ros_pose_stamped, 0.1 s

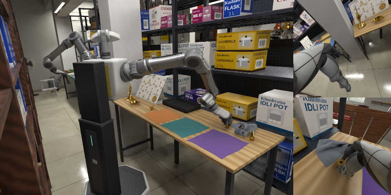R 366 -777 30, 40 -12 -91, -30 -95 0, 7, tips 16 33 134, 17 64 135, 7 49 67, -11 46 60. L 100 650 270, 0 0 -100, -100 0 0, 104, tips 9 10 133, 25 -112 135, 7 -113 135, -11 -113 131. Base. Camera -915 -985 597, 79 54 -28, 55 -83 -6
right_pose: {position: {x: 0.3659, y: -0.7771, z: 0.0304}, orientation: {x: 0.965, y: -0.147, z: 0.213, w: 0.032}}
right_gripper: {position: 0.0067}
right_thumb: {thumb_x: 0.0157, thumb_y: 0.0334, thumb_z: 0.1340}
right_index: {index_x: 0.0169, index_y: 0.0640, index_z: 0.1354}
right_middle: {middle_x: 0.0068, middle_y: 0.0486, middle_z: 0.0675}
right_ring: {ring_x: -0.0109, ring_y: 0.0462, ring_z: 0.0600}
left_pose: {position: {x: 0.0999, y: 0.6503, z: 0.2704}, orientation: {x: 0.707, y: -0.707, z: -0.001, w: 0.001}}
left_gripper: {position: 0.1037}
left_thumb: {thumb_x: 0.0088, thumb_y: 0.0099, thumb_z: 0.1331}
left_index: {index_x: 0.0249, index_y: -0.1125, index_z: 0.1348}
left_middle: {middle_x: 0.0065, middle_y: -0.1125, middle_z: 0.1353}
left_ring: {ring_x: -0.0113, ring_y: -0.1132, ring_z: 0.1313}
base: {forward: 0.0000, left: 0.0000, turn_left: 0.000}

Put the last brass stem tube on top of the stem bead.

right_pose: {position: {x: 0.3676, y: -0.7748, z: 0.0508}, orientation: {x: 0.967, y: -0.138, z: 0.213, w: 0.030}}
right_gripper: {position: 0.0000}
right_thumb: {thumb_x: 0.0176, thumb_y: 0.0507, thumb_z: 0.1287}
right_index: {index_x: 0.0197, index_y: 0.0470, index_z: 0.1293}
right_middle: {middle_x: 0.0067, middle_y: 0.0481, middle_z: 0.0681}
right_ring: {ring_x: -0.0109, ring_y: 0.0453, ring_z: 0.0606}
left_pose: {position: {x: 0.0997, y: 0.6503, z: 0.2704}, orientation: {x: 0.707, y: -0.707, z: 0.000, w: 0.001}}
base: {forward: 0.0001, left: 0.0000, turn_left: 0.000}
